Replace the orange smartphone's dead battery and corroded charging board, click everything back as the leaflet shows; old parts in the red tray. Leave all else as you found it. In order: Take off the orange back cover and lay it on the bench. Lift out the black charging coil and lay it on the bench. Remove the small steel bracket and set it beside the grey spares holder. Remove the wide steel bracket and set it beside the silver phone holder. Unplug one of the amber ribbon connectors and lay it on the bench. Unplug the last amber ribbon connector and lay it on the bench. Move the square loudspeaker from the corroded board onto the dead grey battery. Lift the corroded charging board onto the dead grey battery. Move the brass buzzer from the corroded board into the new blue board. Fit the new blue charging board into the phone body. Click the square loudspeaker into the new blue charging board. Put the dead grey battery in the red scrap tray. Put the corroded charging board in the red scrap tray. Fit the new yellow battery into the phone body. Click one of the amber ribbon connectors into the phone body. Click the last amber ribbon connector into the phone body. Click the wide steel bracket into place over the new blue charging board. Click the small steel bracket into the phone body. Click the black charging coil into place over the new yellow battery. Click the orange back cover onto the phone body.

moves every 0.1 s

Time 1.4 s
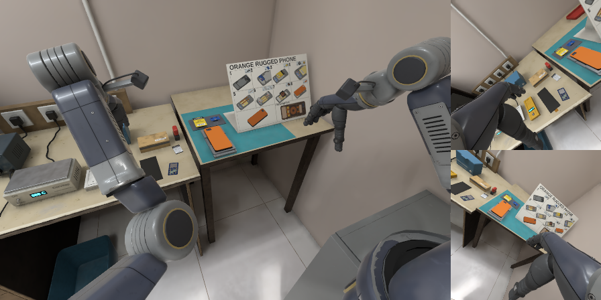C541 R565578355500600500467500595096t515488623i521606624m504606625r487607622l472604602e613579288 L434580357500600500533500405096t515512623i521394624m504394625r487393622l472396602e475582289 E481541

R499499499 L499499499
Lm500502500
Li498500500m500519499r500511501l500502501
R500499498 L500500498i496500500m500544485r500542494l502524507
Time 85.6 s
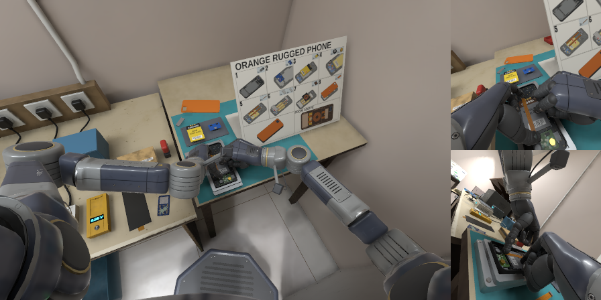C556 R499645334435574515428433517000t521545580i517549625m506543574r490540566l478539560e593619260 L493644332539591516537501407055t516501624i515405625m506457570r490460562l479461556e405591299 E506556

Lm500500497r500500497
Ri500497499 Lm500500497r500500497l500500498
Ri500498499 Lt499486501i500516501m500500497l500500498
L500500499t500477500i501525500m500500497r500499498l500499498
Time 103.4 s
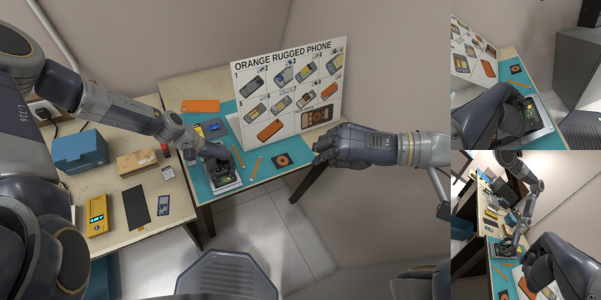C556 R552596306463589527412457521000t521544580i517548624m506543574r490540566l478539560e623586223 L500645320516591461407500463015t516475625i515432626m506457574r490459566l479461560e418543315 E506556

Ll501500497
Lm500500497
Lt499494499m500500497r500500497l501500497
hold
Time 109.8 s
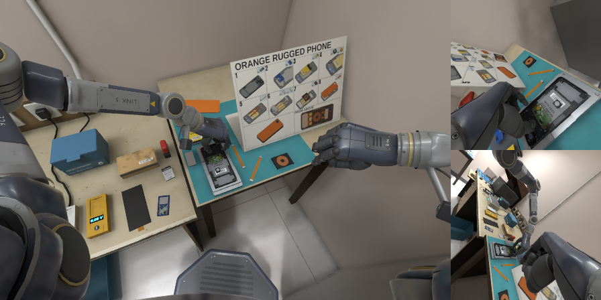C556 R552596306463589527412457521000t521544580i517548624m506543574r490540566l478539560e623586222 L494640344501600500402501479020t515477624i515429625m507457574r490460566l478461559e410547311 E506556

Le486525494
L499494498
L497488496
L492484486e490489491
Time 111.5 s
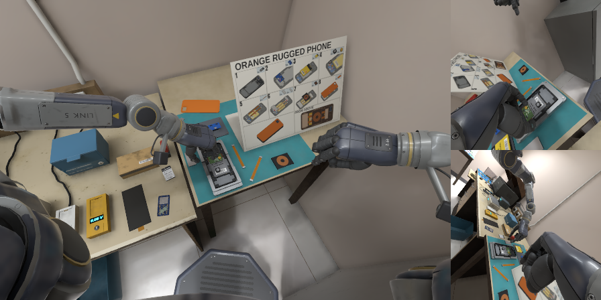C556 R553596306463589527412457521000t521544580i517548624m506543574r490540566l478539560e623586223 L486629328503600501402503480020t515477624i515429625m507457574r490460566l478461559e395544298 E506556

L514492501502501493500e499505501
L519489502503501490500e500508502
L522485504505501487500e497511500
L524481507506500484500e496514499
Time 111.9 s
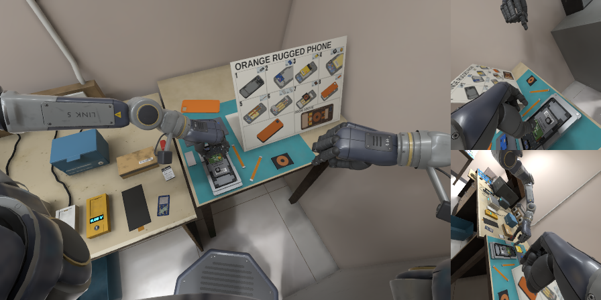C556 R552596306463589527412457521000t521544580i517548624m506543574r490540566l478539560e623586223 L496623330520598506404521482020t515477624i515429625m507457574r490460566l478461559e395546298 E506556

L525477510507498483500e496517499
L524473515509496482500e497520499
L522471518511494482500e496521498
L517470523511491483500e497522498
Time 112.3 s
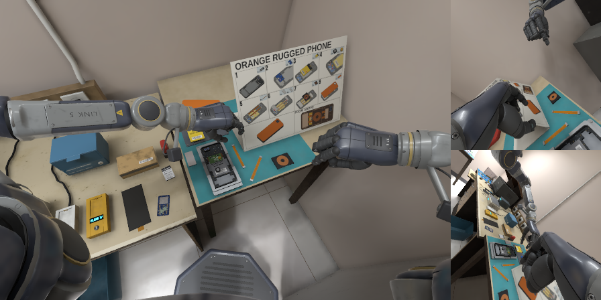C556 R553596306463589527412457521000t521544580i517548624m506543574r490540566l478539560e623586223 L507611338544587522414548481020t515477624i515429625m507457574r490460566l478461559e393553298 E506556

Re500500501 L511470528511488484500e497523497
L503473532511485487500
L495477533510483490500e497525495
L489483534508481493500e497528494
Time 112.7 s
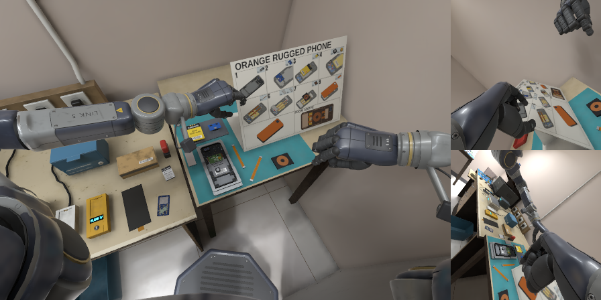C556 R553596306463589527412457521000t521544580i517548624m506543574r490540566l478539560e623586223 L508599354550574545430566471020t515477624i515429625m507457574r490460566l478461559e392563296 E506556

L482492533505479498500e500528495
L476501529502479502500e499527493
L473510522498481506500e501527493
L472518514494483509500e503527493
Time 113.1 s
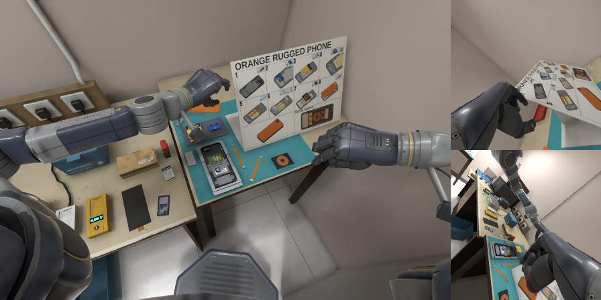C556 R553596306463589527412457521000t521544580i517548624m506543574r490540566l478539560e623586223 L497602366531576557439562451020t515477624i515429625m507457574r490460566l478461559e392574294 E506556

L474525506490487511500e503525493
L476530497488492513500e504524492
L480532488486497515500e504523492
L484531480484502515500e505520493
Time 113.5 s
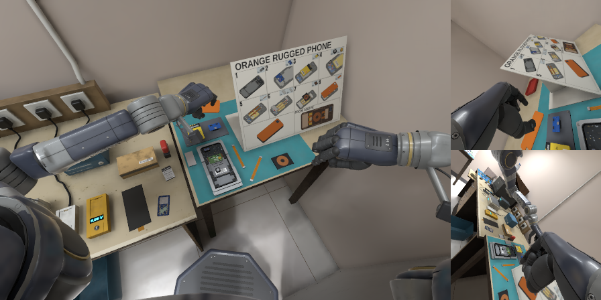C556 R553596306463589527412457521000t521544580i517548624m506543574r490540566l478539560e623586223 L487614364511588546436542436020t515477624i515429625m507457574r490460566l478461559e393586290 E506556

L489529474484506513500e505518494
L493525470484510511500e505516494
L496520468485514510500e505514495
L498516468487516508500e504512495
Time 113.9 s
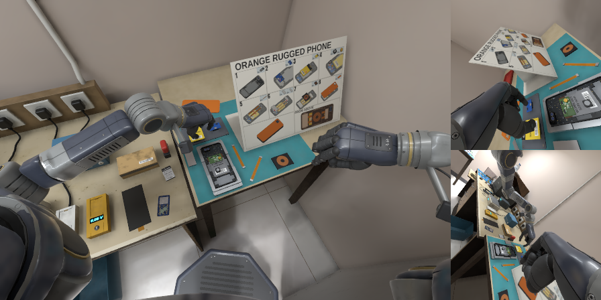C556 R553596306463589527412457521000t521544580i517548624m506543574r490540566l478539560e623586223 L483627349499598521419511442020t515477624i515429625m507457574r490460566l478461559e395593286 E506556

L500512467488517505500e505511496
L502507468489517503500e504510496
L502504471491517502500e504509497
L502502475493516500500e504508497
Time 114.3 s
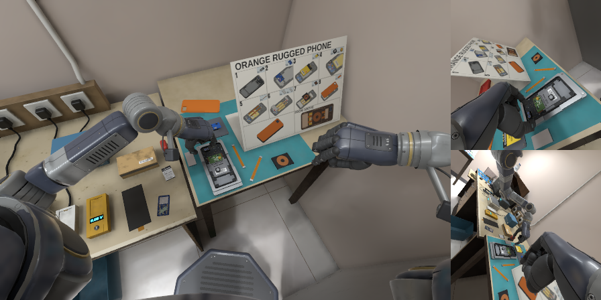C556 R553596306463589527412457521000t521544580i517548624m506543574r490540566l478539560e623586223 L484630335498600506407501464020t515477624i515429625m507457574r490460566l478461559e397598284 E506556

L502500479494513499500e503506497
L502499482495511499500e503505498
L501499486497509499500
L501499491498505499500
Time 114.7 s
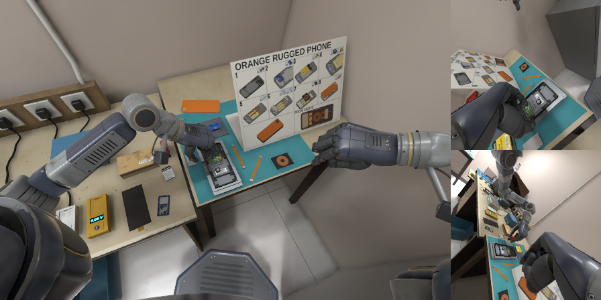C556 R553596306463589527412457521000t521544580i517548624m506543574r490540566l478539560e623586223 L485630329500600501403500478020t515477624i515429625m507457574r490460566l478461559e398600283 E506556

L500499496499502500500
hold
hold
L500500499i500499500
Lt499507502i499491502
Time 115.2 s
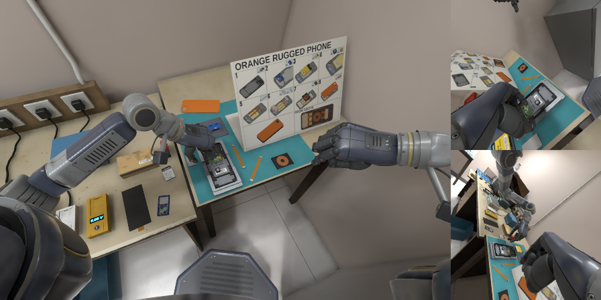C556 R553596306463589527412457521000t521544580i517548624m506543574r490540566l478539560e623586223 L485630328500600500402500479020t515478624i515428625m507457574r490460566l478461559e398600283 E506556

Lt499519502i499479502
Lt500529499i500472499
Lt501527497i501475496
Lt501518497
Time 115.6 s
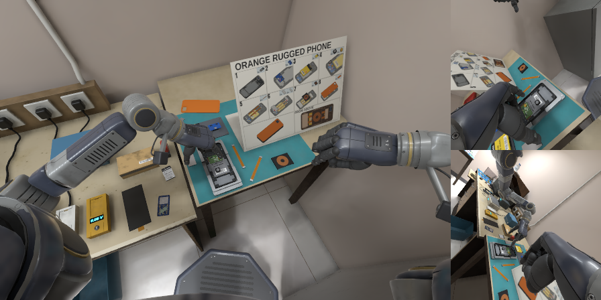C556 R553596306463589527412457521000t521544580i517548624m506543574r490540566l478539560e623586223 L485630328500600500402500479065t515507624i515398625m507457574r490460566l478461559e398600283 E506556

hold
hold
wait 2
Lt500498501i500502501
L502502503t500487501i500516501
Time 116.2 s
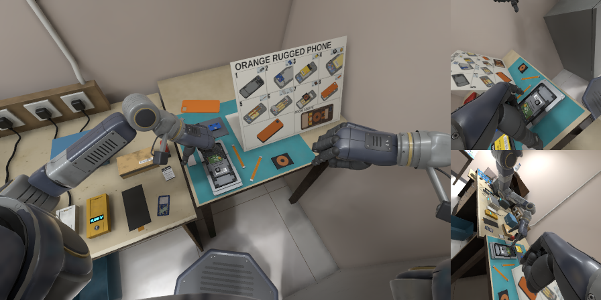C556 R553596306463589527412457521000t521544580i517548624m506543574r490540566l478539560e623586223 L485630328500600500402500479071t515512623i515394624m507457574r490460566l478461559e398600283 E506556

L504504506t500484501i500518498
L505505508t500487501
L505506509i500511485
L505506508i501511485
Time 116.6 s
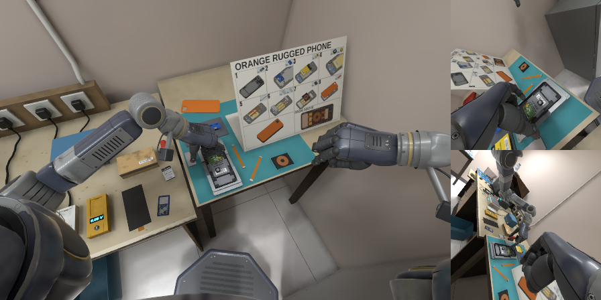C556 R553596306463589527412457521000t521544580i517548624m506543574r490540566l478539560e623586223 L487632331500600500402500479046t515496627i515413622m507457574r490460566l478461559e400601286 E506556

L505505508t500501497i501510488
L505505508t500497494i501510495
L505506508t500492487i501510499
L505506509t500489483i501512500
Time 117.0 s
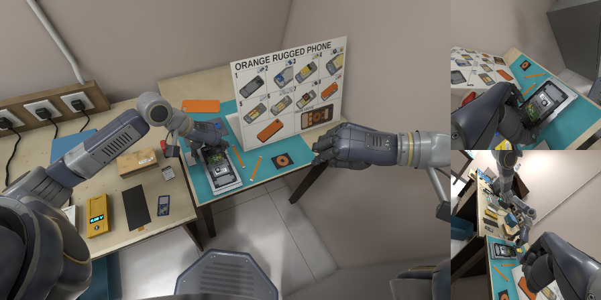C556 R553596306463589527412457521000t521544580i517548624m506543574r490540566l478539560e623586223 L489635335500600500402500479034t516492620i517429608m507457574r490460566l478461559e403601288 E506556

L505506509t500489486i501511500
L505505508t501490493i501505500
L505505508t501490498i500504500
L505505508t502489500i500502500
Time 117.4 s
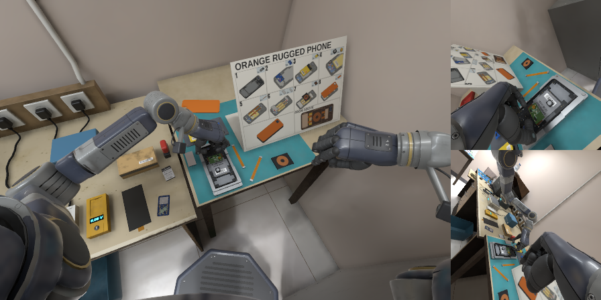C556 R553596306463589527412457521000t521544580i517548624m506543574r490540566l478539560e623586223 L492638340500600500402500479016t516479607i518438608m507457574r490460566l478461559e406601291 E506556

L504506508t501491500
L504505508500500499500t501493500
L504504507t500500498i501504498m500500499r500500499
L503503504t500500499i500500499m499500500r499500500
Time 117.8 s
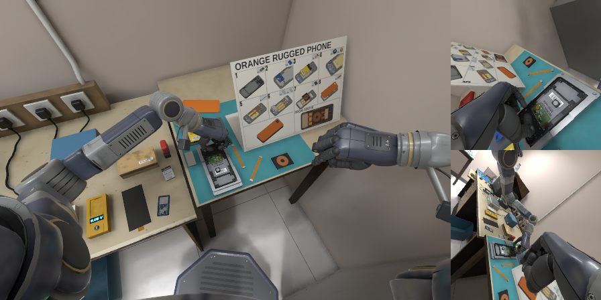C556 R553596306463589527412457521000t521544580i517548624m506543574r490540566l478539560e623586223 L494640343501600500402501479006t517469607i518440608m507457574r490460566l478461559e408602293 E506556

Lt500498500i500499500
L499500499m500500501r500500501
Lt500498500i500500501
L499501499t501495497i501506497m500500498r500500498l501500499
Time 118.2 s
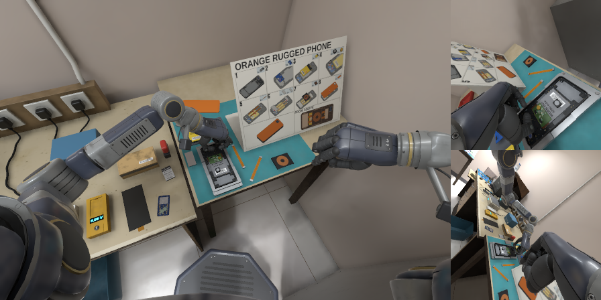C556 R553596306463589527412457521000t521544580i517548624m506543574r490540566l478539560e623586223 L494641344501600500402501479004t517468607i518440608m506457574r490460566l478461559e408602293 E506556

L499502499t500499500i499500500m500499500r500500499l501500500
L499503499i500499500r500500501
L500503499m500500501r500500501l500500501
L500503499i500499501
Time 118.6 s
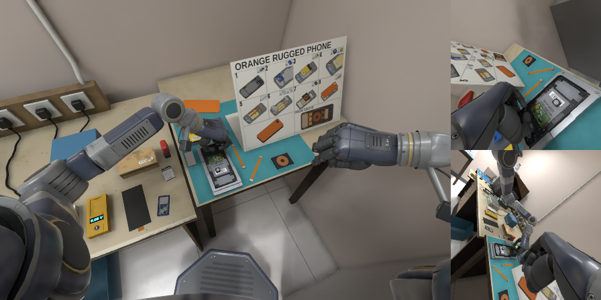C556 R553596306463589527412457521000t521544580i517548624m506543574r490540566l478539560e623586223 L494642344501600500402501479003t518466606i518440607m506456574r490460566l479461559e409602293 E506556

L500504499
L499504499
L499504499
hold
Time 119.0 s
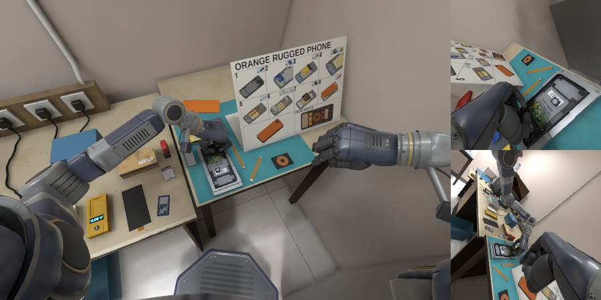C556 R553596306463589527412457521000t521544580i517548624m506543574r490540566l478539560e623586223 L494644344501600500402501479003t517467607i518440608m506457574r490460566l479461560e409603292 E506556

hold
hold
L502500494
L505501490501501500500
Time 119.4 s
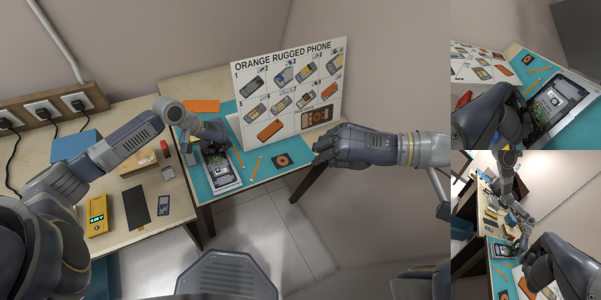C556 R553596306463589527412457521000t521544580i517548624m506543574r490540566l478539560e623586222 L495644343501600500402501479003t517467607i518440608m506457574r490460566l479461560e409604292 E506556

L505503489e499501498
L504505490
L502506494
L501505497
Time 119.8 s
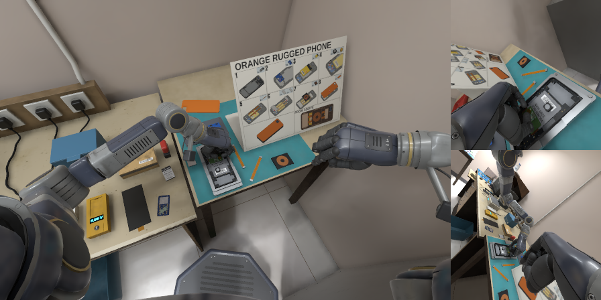C556 R553596306463589527412457521000t521544580i517548624m506543574r490540566l478539560e623586223 L496646339501600500402501480003t517467607i518440608m506457574r490460566l479461560e409605291 E506556

L499504499
L499502500
L499501500
hold
hold
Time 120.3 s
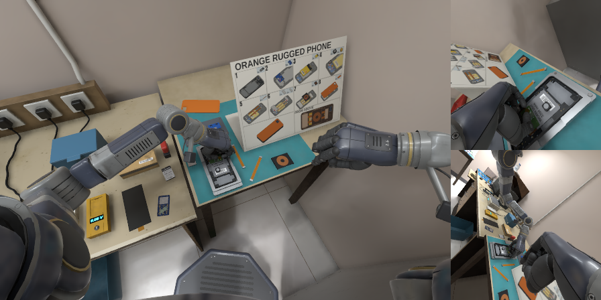C556 R553596306463589527412457521000t521544580i517548624m506543574r490540566l478539560e623586223 L496648339501600500402501480003t517466606i518440608m506457574r490460566l479461560e409605290 E506556

Lt500495500i500505500
hold
Li500505500
Lt500502500i500501499
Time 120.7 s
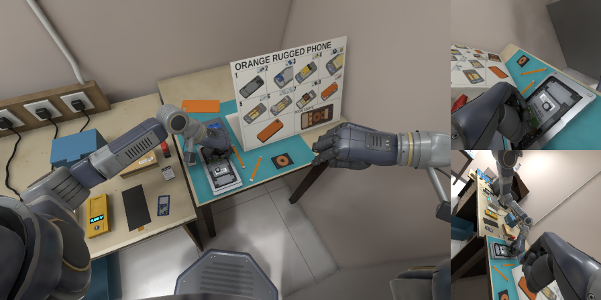C556 R553596306463589527412457521000t521544580i517548624m506543574r490540566l478539560e623586223 L496647339501600500402501480000t517463607i518443609m506457574r490460566l479461560e409605290 E506556

Lt501500499i501503498r500500499l500500499
Lt501498498i501504497m500500497r500500497l501500497
hold
Lm500500497r500500497
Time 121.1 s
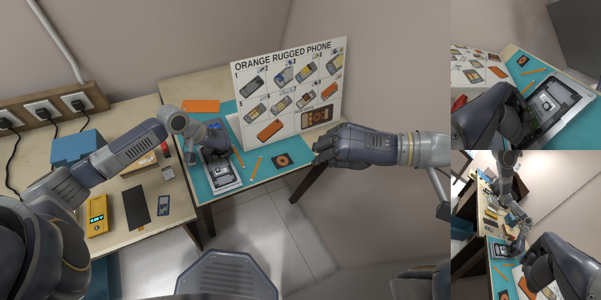C556 R553596306463589527412457521000t521544580i517548624m506543574r490540566l478539560e623586223 L496648339501600500402501480000t518464606i519444608m506457571r490460564l479461557e409605290 E506556

Lm500500497r500500497l500500498
Lt500497498m500500497l500500498
Lm500500497r500500497l500500498
Lm500500497r500500497l501499498
hold
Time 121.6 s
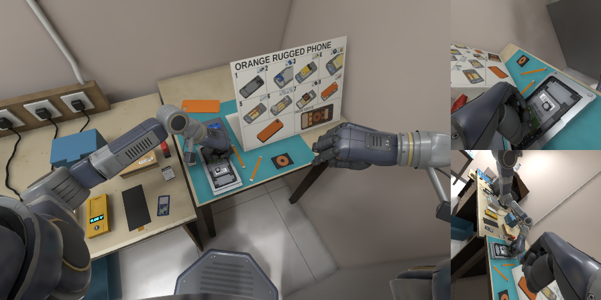C556 R553596306463589527412457521000t521544580i517548624m506543574r490540566l478539560e623586223 L496648339501600500402501480000t518464606i519444608m506457567r490460560l479461554e409605290 E506556

L500498499
L500497499i501504499m500499498r500499499l500499499
L500494499
L499491500t500498499i500503499r500499499
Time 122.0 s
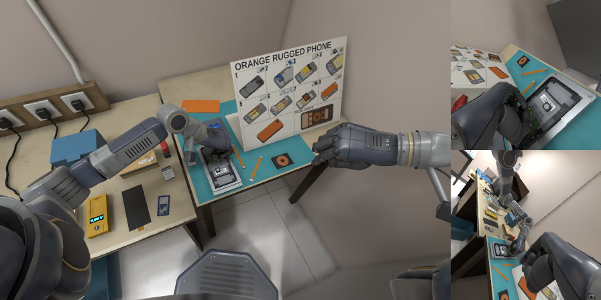C556 R553596306463589527412457521000t521544580i517548624m506543574r490540566l478539560e623586223 L496646339501600500402501480000t518464606i519444608m506456565r490459559l479459553e409605291 E506556

L498489510m500500501r500499500
L497490522l500500501
L496494536m500500502
L495498547r499500501e514485525
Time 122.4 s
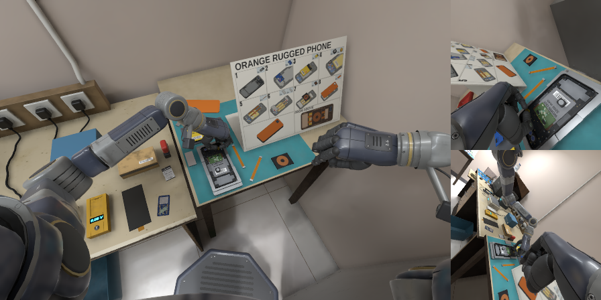C556 R553596306463589527412457521000t521544580i517548624m506543574r490540566l478539560e623586223 L495643349501600500402501480000t518464606i519444608m506456566r490458559l479459553e411601296 E506556

L495499552e518483527
L494499553m500500501e523483527
L494500549t500497499i501504498e525484524
L495502543t500496499m500500499r500499499
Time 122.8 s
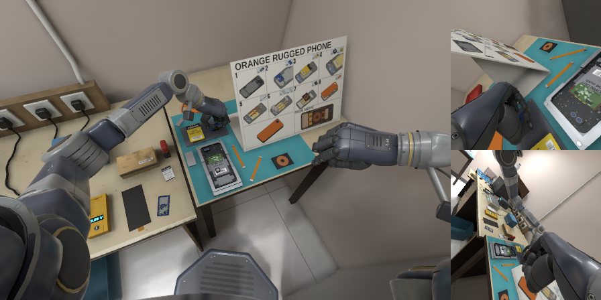C556 R552596306463589527412457521000t521544580i517548624m506543574r490540566l478539560e623586222 L493643372501600500402501481000t518464606i519444608m506456567r490459559l478459554e421594308 E506556

L496505529l501500499
L497508515m500500498
L498507506r500500499
hold
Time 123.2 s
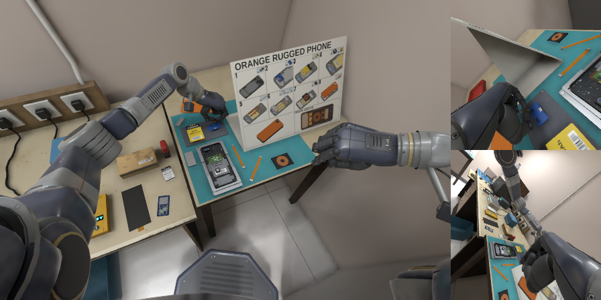C556 R552596305463589527412457521000t521544580i517548624m506543574r490540566l478539560e623586222 L492645381501600500402501480000t517464607i519445608m506456565r490458559l479459553e427592312 E506556

hold
hold
L503500494
L506501490500499500500
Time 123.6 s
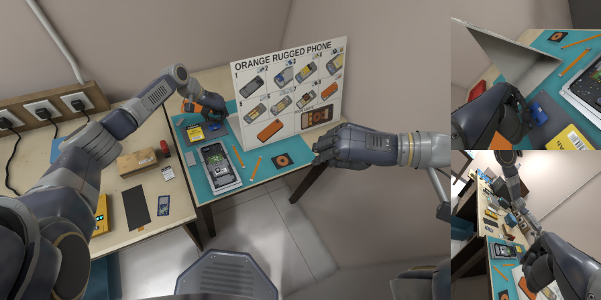C556 R552596306463589527412457521000t521544580i517548624m506543574r490540566l478539560e623586222 L493646380501600500402501480000t517464607i519445608m506456565r490458558l479459553e427592312 E506556

L506504490
L503506493
L501505496
L500504498
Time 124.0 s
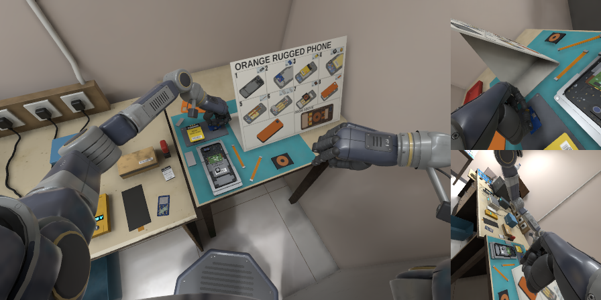C556 R552596306463589527412457521000t521544580i517548624m506543574r490540566l478539560e623586222 L495648377501600500402501479000t517464607i519445608m506456565r490458558l479459553e426594310 E506556

L499503499
L499502499
hold
hold
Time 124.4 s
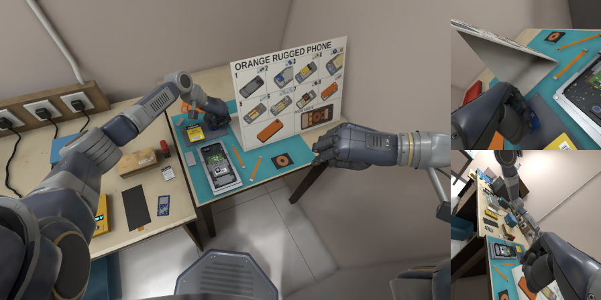C556 R552596306463589527412457521000t521544580i517548624m506543574r490540566l478539560e623586222 L495649377501600500402501480000t517464606i519445608m506456565r490458558l479459553e427595310 E506556

Lt500498499i500502499
Lt500500501i500501500
Lt500502500i500498500
Lt500503500i500497500
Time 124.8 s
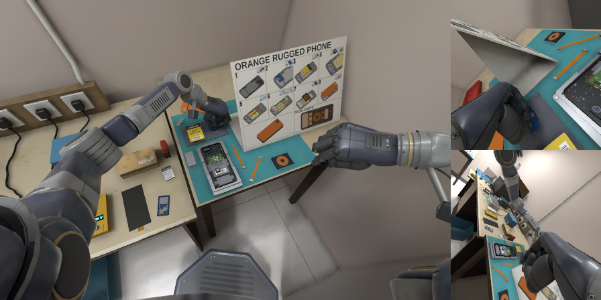C556 R552596306463589527412457521000t521544580i517548624m506543574r490540566l478539560e623586222 L495649377501600500402501480000t517465606i519444608m506456565r490458558l479459553e427595310 E506556

Lt500505502i500495500
Lt500504501
Lt500502500i499496500m500500502r500501502l500501501
Lt500499499i499498500m500501505r500500503l500500503
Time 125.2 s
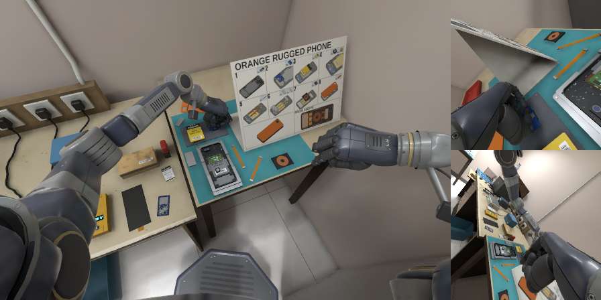C556 R552596306463589527412457521000t521544580i517548624m506543574r490540566l478539560e623586222 L495649377501600500402501480006t517469607i518439608m506456566r490459559l478460553e427595310 E506556

Lm500500506r500500504l500500503
L500498499m500500506r500500504l500500503
L500497499m500500504r500500503
L499495499m500500502l500500502
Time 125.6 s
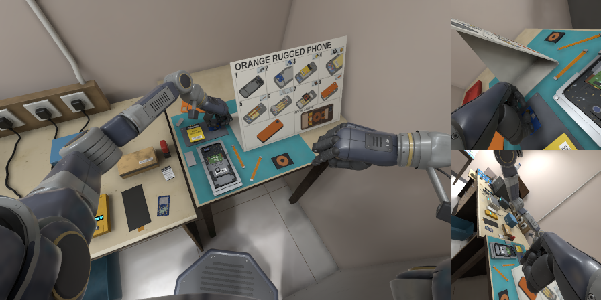C556 R552596306463589527412457521000t521544580i517548624m506543574r490540566l478539560e623586222 L495649377501600500402501480005t517468607i518438608m507457572r490459563l478460557e427595310 E506556

L498492500m500500502r500500502
L498489500499500500500l500500501
L498489499496499499500
L497493499493497498500r500501501
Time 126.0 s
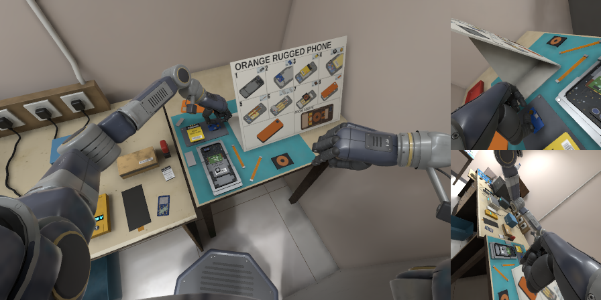C556 R552596306463589527412457521000t521544580i517548624m506543574r490540566l478539560e623586222 L494645377502600496402501478005t517468607i518438608m507457574r490459565l478460558e426593311 E506556

L496495500490495497500l501501501
L494495502487494496500r500501501
L493494501485494495500
L493494501485495495500l500501501
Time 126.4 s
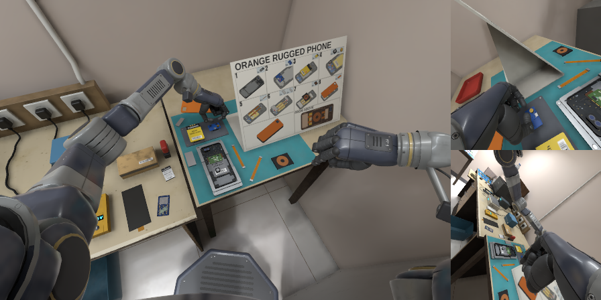C556 R552596306463589527412457521000t521544580i517548624m506543574r490540566l478539560e623586222 L492643377509597477405502470005t517467607i518438608m507457574r490460566l479461559e430591313 E506556

L494495500487495496500
L495496500489495497500
L495496500491496497500
L497497499494498498500
